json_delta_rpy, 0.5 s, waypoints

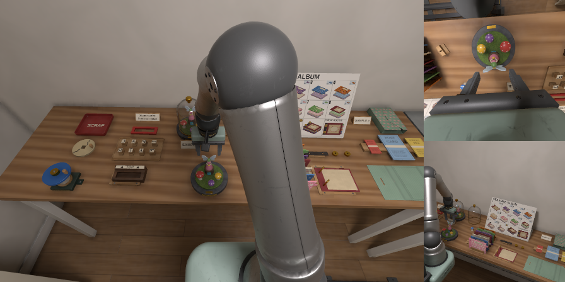R 447 161 148, 0 0 -100, 0 100 0, 66. Base. Head 0 52. Camera 8 150 767, 62 0 -78, 0 -100 0

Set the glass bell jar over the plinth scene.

{"arm": {"position": {"x": 176.6, "y": -61.7, "z": 65.4}, "rotation": {"roll": 0.2, "pitch": -7.0, "yaw": 4.1}, "grip": 0.45}, "base": {"forward": 0.0, "left": 0.1, "turn_left": 0.0}, "head": {"pan": -0.1, "tilt": 0.0}}
